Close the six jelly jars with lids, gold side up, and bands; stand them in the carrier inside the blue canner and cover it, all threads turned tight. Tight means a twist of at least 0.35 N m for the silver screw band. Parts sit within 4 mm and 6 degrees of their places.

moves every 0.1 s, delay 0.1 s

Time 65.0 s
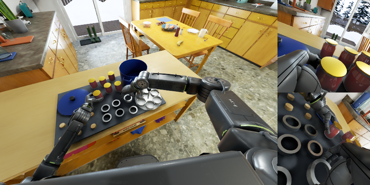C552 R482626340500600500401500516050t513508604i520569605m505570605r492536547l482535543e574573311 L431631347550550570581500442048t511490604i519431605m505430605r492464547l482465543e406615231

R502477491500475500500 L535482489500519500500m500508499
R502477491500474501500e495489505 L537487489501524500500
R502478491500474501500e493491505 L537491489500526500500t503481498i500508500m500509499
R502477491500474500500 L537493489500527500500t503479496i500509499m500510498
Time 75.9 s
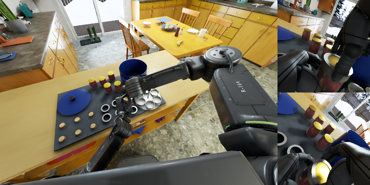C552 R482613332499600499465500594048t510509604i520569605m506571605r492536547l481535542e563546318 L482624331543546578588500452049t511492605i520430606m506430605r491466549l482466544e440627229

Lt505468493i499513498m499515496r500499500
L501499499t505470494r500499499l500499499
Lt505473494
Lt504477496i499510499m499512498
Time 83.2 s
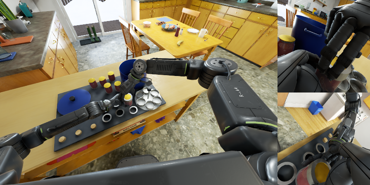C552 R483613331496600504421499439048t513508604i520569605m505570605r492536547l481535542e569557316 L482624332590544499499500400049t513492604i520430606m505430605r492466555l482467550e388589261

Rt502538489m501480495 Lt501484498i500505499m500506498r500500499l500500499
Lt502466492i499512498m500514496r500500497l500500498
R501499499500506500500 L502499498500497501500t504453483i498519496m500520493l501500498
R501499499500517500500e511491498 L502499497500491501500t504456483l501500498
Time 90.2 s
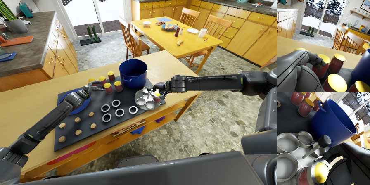C552 R530621342504600503449500586049t513508604i519569605m506570606r492536547l481535542e606550295 L436620360571550550558500418067t513500605i520421605m505421606r491466555l482467550e388596250

R500503499500499500500t500499500i500501500m500501500
Rt500499500m500501500
Rt500499500i500502500m500502500
Rt500499500i500502500m500502500
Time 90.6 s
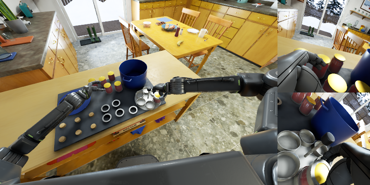C552 R530623342504600503449500586053t513505605i520570605m506572606r492536547l481535542e606551295 L436620360571550550558500418067t513500605i520421605m505421606r491466555l482467550e388596251

Rt500495500i500506500m500506500r500499501l500500501
Rt500495500i500507500m500506500r500499504l501498502
Rt500497500i500504500m500504500r500499503l500499503
Rt500501500m500500499r500499506l501498505
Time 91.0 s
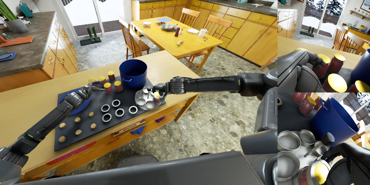C552 R530623342504600503449500586063t513501605i520577606m506577606r492535549l482534544e606551295 L436620360571550550558500418067t513500605i520421605m505421606r491466555l482467550e388596251

Ri500499500
Rl500500503
R500493499l500500502
R500485499t500498500i500502500m499502500r500500502
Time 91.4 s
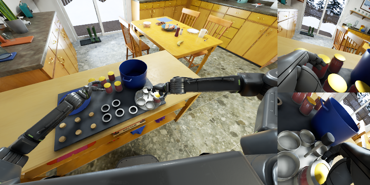C552 R530623342504600503449500586062t513502605i520576606m506576605r492534554l482533548e606551295 L436620360571550550558500418067t513500605i520421605m505421606r491466555l482467550e388596251

R500469499500496500500l501500502e504482495
R500457498499492501500
R497450497499486501500m500501500
R491452494499481501500
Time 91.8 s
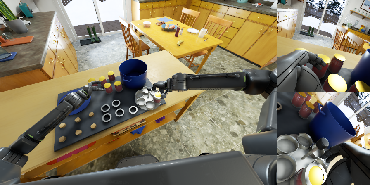C552 R530613342504600503445500583065t513500605i520578606m505578605r492534556l482533550e608545293 L436620360571550550558500418067t513500605i520421605m505421606r491466555l482467550e387596251

R480468490499478501500
R470487485499477500500
R463506482499476501500e479495520
R459518480499476501500e476500524
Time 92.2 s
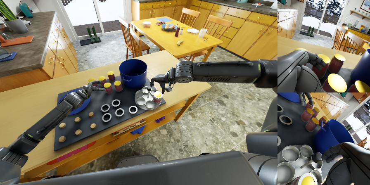C552 R524604340503600503428500569066t513500605i520578606m505578605r492534556l483533550e606540295 L436620361571550550558500418067t513500605i520421605m505421606r491466555l482467550e387596251

R459524480499475501500
R459527479499475501500
R459528479499475501500
R458529479499475501500
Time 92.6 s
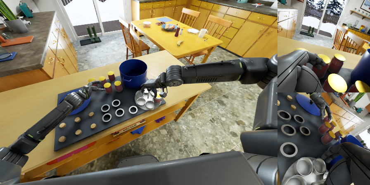C552 R511611334502600502412501548066t513500605i520578606m505578605r492534556l483533550e597542302 L436620360571550550558500418067t513500605i520421605m505421606r491466555l482467550e388596251

R458529480499475501500
R459530480499475501500
R461533481499477501500
R465536483499481501500e459518520
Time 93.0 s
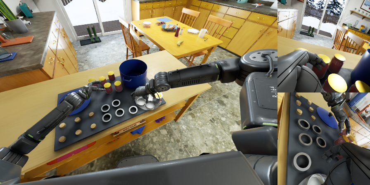C552 R498621328501600501403501523066t513500605i520578606m505578605r492534556l483533550e586546310 L436620360571550550558500418067t513500605i520421605m505421606r491466555l482467550e388596251

R475534487499487501500
R485529491
R493518495
hold
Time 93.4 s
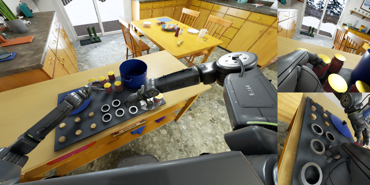C552 R491631324500600500400500509066t513500605i520578606m505578605r492534556l483533550e578551314 L436620360571550550558500418067t513500605i520421605m505421606r491466555l482467550e388596250

hold
hold
R501500499
hold
hold
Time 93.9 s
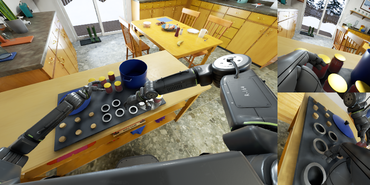C552 R490633324500600500400500508066t513500605i520578606m505578605r492534556l483533550e577552314 L436620360571550550558500418067t513500605i520421605m505421606r491466555l482467550e388596251

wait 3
R501499499
hold
hold
R502506499 L502503501
R502511499t500503500i500498500m500497500 L505508503
R502516499t500508500i500492500m500491500 L510518506
R502516499t500502500i500499500m500499500 L515527509
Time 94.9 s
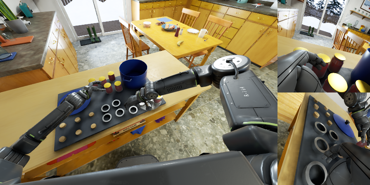C552 R491635324500600500400500508060t513503605i520576606m505575605r492534556l483533550e577554314 L437622361571550550558500418067t513500605i520421605m505421606r491466555l482467550e389597251

Rt500509500i500496500m500496500r500500498l500500499 L517531511
R501506498t500503500i500498500m500497500r499500500 L517531511t500498500i500503500m500502500
Rt500504500m500495500 L514524508t500492500i500508500m500508500
Rt500501500i500500499m500499500 L510517505t500497500i500501500m500501500
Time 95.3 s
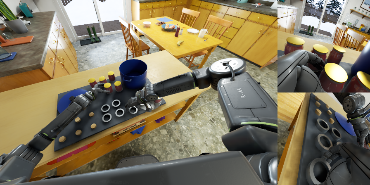C552 R491638324500600500400500508053t513507605i520573606m505572605r491534555l482533550e577556314 L442632365571550550558500418062t513498605i520424605m505423606r491466555l482467550e396603254

Rt500511500i500497500m500496500r500500499l500500499 L506509503t500493500i500503500m500503499r500500499l500500499
Rt501520498i499492500m500492499r500500497l500500498 L503504501t500499500i500502500m500502500r500501500l501500500
Rt501524496i499490500m500490498 Lt500496500i500505500m500505500
Ri499489500m500489498l501500498 Lt500496500i500505500m500505500r500500501
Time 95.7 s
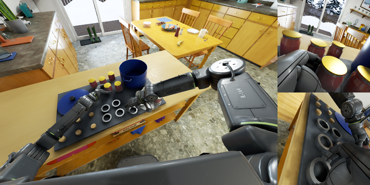C552 R491638324500600500400500508050t513510605i520573605m505572605r491534553l482533548e577556314 L443634366571550550558500418053t513494605i520428605m505427605r491466555l482467550e398605255

Rt502523496i499487499m500487498r500500498l501500498 Li500504500m500505500
Rr500500498 Lt500498500i500501500m500502500
Rr500500498l500500498 Lt500489499i499505500m500505499r500500498l500500498
Lt501480497i499509499m500509498
R500499499t501523496r500500498l500500498 Lt501477497i499511499m500510498r500500497
R500492500500499500500 Lt502476496i499513499m500512498l500500498
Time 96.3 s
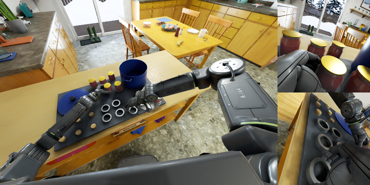C552 R491638324500600500400500508050t513509605i520572605m505572605r492534551l482533545e577556314 L443634366571550550558500418047t513491604i520431605m505430605r491466554l482467549e398605255

R499484501500498500500 Lt501477496r500500498
R498474503500492500500r500501498l500501499 L501494498t501479497i499512499r500500498l501500498
R496466504500485500500 L502489495t501481497i499510498m499510498r500500498l501500498
R494463506500479500500 L507482486500503500500t501483498i499509499r500500498e487491496
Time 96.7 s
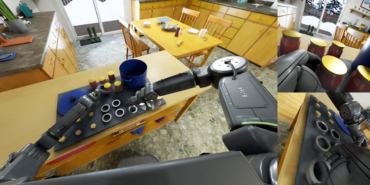C552 R490633325500600500400500504050t513509605i520572605m505572605r492534549l482534544e577552314 L443634365571550550558500418047t512490605i520432606m506430605r492466552l482467547e398605255

R492462506500475500500 L514478475500507500500t503485498i499508499m500508499r500500498l500500498
R492462507500473501500 L520479465500514500500t503486499i500507500r500500498
R492463507500472501500 L526483458500520500500t503487499m500507499r500499498l500500498
R492463507500472501500 L532487457500524500500t502487499r500499498l500499499
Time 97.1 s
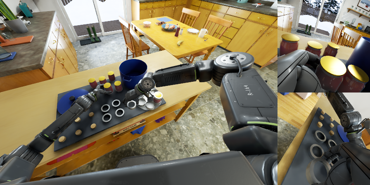C552 R488622327501600500402501479050t513509605i520572605m505572605r492534548l482534543e576551314 L447628358574550544551500414048t512491605i520431606m505430605r492467549l482467545e391599252

R492464508500472501500 L538490459500526500500t502486498l500499499
R492464508500472500500e477496507 L543491466500526499500t502484498i499507499m500508498r500499499
R492465508500473500500e475493507 L548492471500526499500l500499499
R493467507500479500500e476491506 L551493475500526499500i499508499
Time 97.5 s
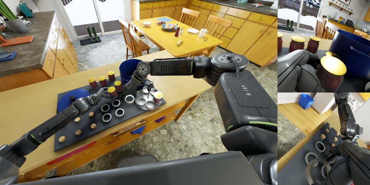C552 R486611330500600500412500452050t513510605i520572605m505572605r492534548l482534543e570551316 L459625346583550524527500404047t512491605i520432606m505431605r492465548l482466543e385591254

R494471506500485500500e482493504 L551493475500525500500r500499499
R496480504e488493502 L549494474500520500500
R499489502500496500500 L545494472500514501500
L537495474
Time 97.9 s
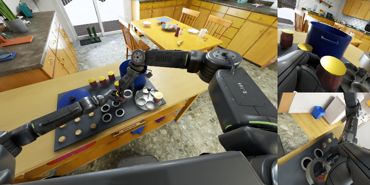C552 R484603332500600500422500438050t513510605i520572605m505572605r492534548l482534543e566548317 L474623338587550503503500400047t512491605i520432605m505431605r492464547l482465543e386585262

L527495480500504500500
L516497487
hold
hold
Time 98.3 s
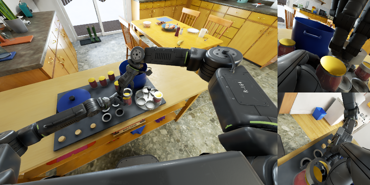C552 R484601332500600500422500437050t513510605i520572605m505572605r492534548l482534543e566547317 L482622332587550499498500400047t512491605i520432605m505431605r492464547l482465543e388589261

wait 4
L501499499
hold
hold
R500502498t501526495i499486499m500486497r500501499l500501499 L501499498500500501500
R499506498 L501499498500500502500
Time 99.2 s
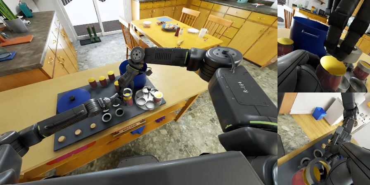C552 R484602332500600500422500437050t513510605i520572605m505572605r492534548l482534543e566548317 L483622332587550498498500400047t512491605i520432605m505431605r492464547l482465543e388589261

R499512498t501527494 L500498498501500503500
R499517498r500501499 L500498499501500503500
R499519498t502526495
R500518498t502524495i499487499m500487497
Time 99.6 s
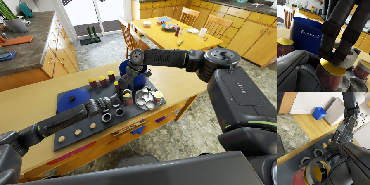C552 R483605332500600500422500437049t512510605i520572605m505572605r492536547l481535542e565550317 L483622332585552499498500400047t512491605i520432605m505431605r492464547l482465543e388589261

R500514499 L500499499500500501500
R501510499500503500500t502527494i499486499m500486497 L501499498500499501500
R501506499500517500500t504541486i498478496m500479494r500500501e510497498 L502499497500491501500
R501503499501535500500t505544484i498476496m500477494e522487496 L503499496500481500500
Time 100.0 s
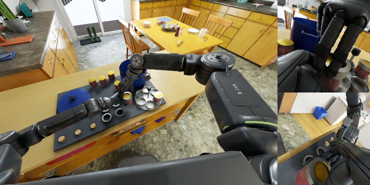C552 R483610332500600500421500439049t512510604i520572605m505571605r492536547l481535542e565552317 L483622332585553499499500400047t512491605i520432605m505431605r492464547l482465543e388590260

R502501498501550500500t505546482i497474495m499475493 L502499495500471500500
R502501498501559501500i497474495e520456493 L502498495501465500500e539559459
R501500498500559502500r500500499 L500497496501464500500
R501499498500555502500 L499497497501466499500
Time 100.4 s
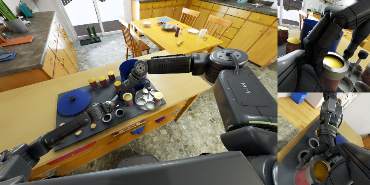C552 R483612332502600501401502484048t513510605i520571605m504570605r492536547l481535542e572542315 L483623331581554521525500403047t512490604i519431605m504430605r492464547l482465543e397607249

R501499496499548502500t504543485i498476496m501478494e489455494 L500497497501469499500t501484498i500510499m501510498
R500499495499544502500t503540487i498478497m501480495e500491498 L500497497501471499500
R500500496499549502500t503537488i498480497m501481495e507524503 L502498496501469500500
R501500498500562502500t502535490m500482496e500536507 L503499497501463500500t503483498i500508499m500509498
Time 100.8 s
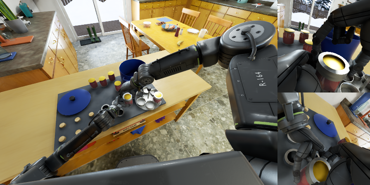C552 R484611331502600500406502535048t513510605i521571605m505570605r492536547l481535542e571533314 L483623332571553546554500416047t510491604i520432605m505431605r492464547l482465543e412618242

R501499501501570502500t503534491i498481498m500482496 L503500497501460500500t505484499i500506500m500507499e586531474
R500499500502571502500t504533491e468518510 L503502496501459500500t505485499i500505500m500506499
R499498500502558501500e463504508 L501502496500467500500t504486499m500505499
R499498499502537500500t505535490i497480497m500481495 L501501496500479500500t503483498i500505499
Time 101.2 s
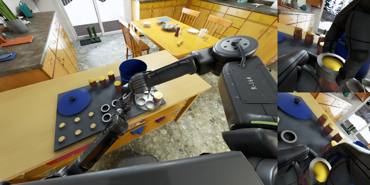C552 R483612331500600499449501586049t511510605i521572606m505571605r492536547l481535542e564540317 L483624332547553570583500444048t512492605i520433606m505432605r492464547l482465543e435626235

R499498499t505538487i497478496m500479494 L501501498t501482498i500506499
Rt506541486i497476496m499478494 L501501499500496500500t501483498m500506499
R500498499500503500500 Lt501485498
hold
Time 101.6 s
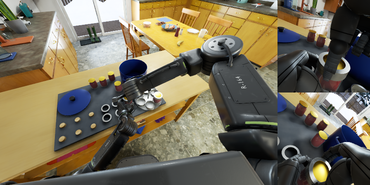C552 R483612331500600501470499596048t513510605i520571606m505571605r492536547l481535542e560540317 L483624331538553576590500456047t513491604i520432605m505431605r492464547l482465543e440627234

Ri498477496 Lt501486499
hold
Rt504540486 Lt500493500i499503500m500503500
R500498499500499500500 L500500500500501500500t499500500i500499500m500500501
R500498499500490500500 L499501499503506499500t500501500m500499500
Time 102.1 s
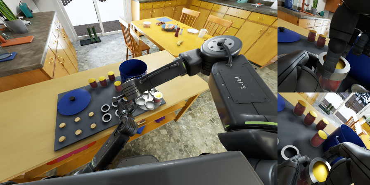C552 R483612331500600500471499596048t513510605i520571606m504570605r492536547l481535542e560540318 L483624331537553576590500456048t513492604i520431605m506431605r492464547l482465543e440627234

R500498499499476500500t504539487i498478496m501480494e516492496 L497501497507514497500t500501500i500498500m500498500
R500498499499459500500 L496501496508524495500t500502500i500498500m500498500
R500499500499444500500 L495500497506532496500t500503500i500497500m500497500
R500499499500439500500e522479491 L495499499503535497500t499506500i500494500m500495500r500500502l500501503
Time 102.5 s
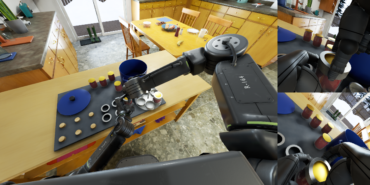C552 R483612331500600499448501585048t514509605i520571605m505570605r492536547l481535542e566537316 L482624331550548572582500443053t513494604i520429605m506428606r492464547l482465543e428625232

R500498500500443501500 L496499500502533499500t499504500r500501503
R499497500500449502500 L497499501501530499500r500501506l500502505
R499496502501455502500e497485497 L497498501500527499500r500501505
R497495503501456502500e510519502 L497498501500527500500l500500503
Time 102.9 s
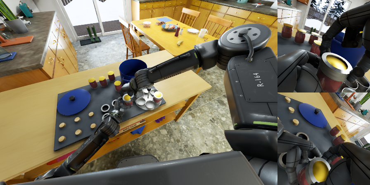C552 R483612331502600498408503540048t514509605i521571605m505570605r492536547l481535542e568529314 L482624331572545552558501418062t513498604i520424605m506424606r492465551l482467547e410618237

R498496502501455502500t502539487m500480495e518548505 L497498502500527500500l501500501
R499498500500452502500 L498499503500528500500r500501502l501500502
R501498499500450502500 L498499503500529500500r500500502
R500498498499451502500 L498499503500528500500t500497500i499502500m500503500r500500502
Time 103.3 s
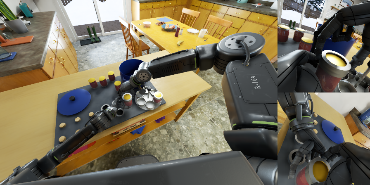C552 R483612332502600500400502494049t513509605i521571605m505570605r492536547l481535542e571544316 L482624331584545529532501405062t513498604i520423605m506424606r492466554l482467549e396606246

R500498497499462502500 L496498502500521500500t500495500i500504500m500505500
R499498497500475502500 L496498502t500495500i500504500
R500498498500488501500 L497498501500506500500t500495500i500504500m500505500
R501498498500498500500 L500499499500501500500t500495500i500504500m500504500
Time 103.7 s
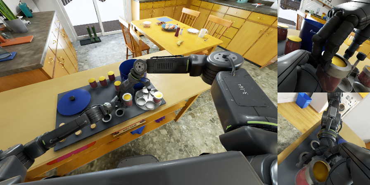C552 R483612332500600500410500457049t513509605i521571605m506570605r492536547l481535542e569552316 L482624331589545511512501401054t513494604i520427605m506428606r492466556l482467550e390596254

R501499499500514500500e506491499 L502499497500493500500t500499500i500501500m500501500
R501499499501530500500 L503500496500483500500t501482498i499508499m499509498r500500499l500500499e520531476
R502499499501542500500 L502499495500476500500t503466492i499516498m499517495r500500497l500500498e530543467
R502498498501548500500e503449495 L501499495500472500500t504459486i498521496m499522493e538547464
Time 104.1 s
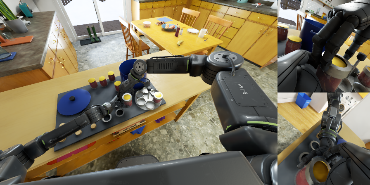C552 R483612332501600500404501471049t512509604i521571605m506570605r492536547l481535542e571547315 L482624330588545517519500402048t513490604i520430605m505430605r492466555l482467550e394603249

R502498498500549501500 L501499496500470500500t503466491i499518498m500518495l501500498e545546464
R502499498499547501500e486447494 L500499496500471500500t502471493i499516498m500517496r500500498l501500498
R502499497499545501500e496479497 L500499496500472500500t500480496i499512499m500513498r500500498
R501499497499544501500t504539488i497479497m499480495 L501499496500473500500t500485498i499509500m500510499r500500498l500500498
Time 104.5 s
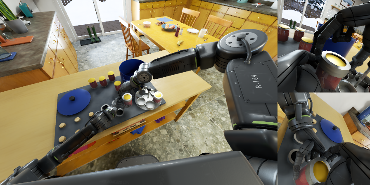C552 R483612332501600500402501521048t512510604i521571605m506570605r492536547l481535542e569532314 L482624331579546541546500411046t513489605i520430605m505430605r492466552l483467547e406615239

R501499498500549501500 L502499497501470500500t500488499i499506500m500508499r499500498l500500498
R501498500501558501500 L503499496501465500500t501490499i500503499m500505499r499500498
R501497500501564501500t505538489m500480495 L503498495501463500500t501491499i500501499m500503499r500500498l500499498e578524478
R500497500502563501500e470517509 L503498495500463500500t501493500i500501500r500499499l500499499e575517485
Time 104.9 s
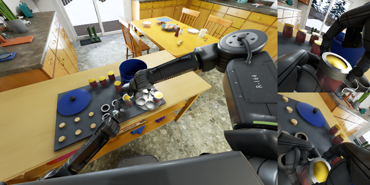C552 R483613331501600498426502567049t512510604i520571605m505571605r492536547l481535542e569539316 L482624330562545564572501430048t512492604i520431605m505431605r492466550l482467545e426624231

R500497500502551501500e468506507 L503498496500471500500t500497500i500501500m500502500e558509492
Rt503539487i497478496 Lt500501500m500501500r500500501l500501501e537504497
R500498500501507500500 L501499499500497500500t500501500i499500500m500500501l500501501
R500498500501483500500 L499499499500511500500t500502500i499499500m500499500
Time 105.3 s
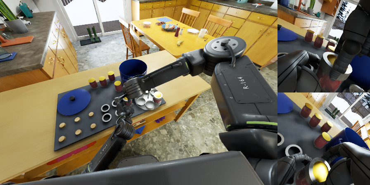C552 R483612331500600499467500594049t514509605i520570605m505570605r492536547l481535542e561540317 L482624330541546579589500454050t512493604i520430605m505430605r492466549l482467545e440627229

R500499500501461500500e524491494 L497500500500523500500t500503500i500498500m500499500
R500499500500445500500 L497500501500532500500t500503500i500498500m500498500
R499499499500439500500 L496499502500535500500t501505500i500494500m500494500r500500502l500500501e426480520
R499498500500443501500 L496498502500533500500i500495500r500501502l500500503e430475522
